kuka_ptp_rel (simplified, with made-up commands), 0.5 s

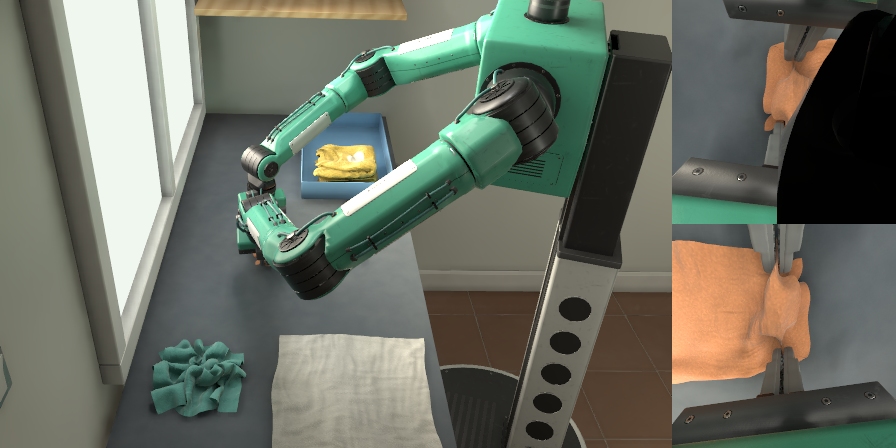R joints 66 9 -100 62 74 -68 -62, 627 -9 794, 0 0 -100, 85 52 0, 2. L joints 53 33 -85 86 69 -50 -15, 584 85 797, 12 -40 -91, -92 -38 5, 2. Torso joints 756. Base. Camera 74 1309 1782, 22 -80 -55, -96 -29 3

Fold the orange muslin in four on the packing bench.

R: PTP_REL {A1 0.06, A2 0.30, A3 0.00, A4 0.61, A5 -0.28, A6 0.23, A7 0.36}
R: GRIP(8.0)
L: GRIP(0.0)
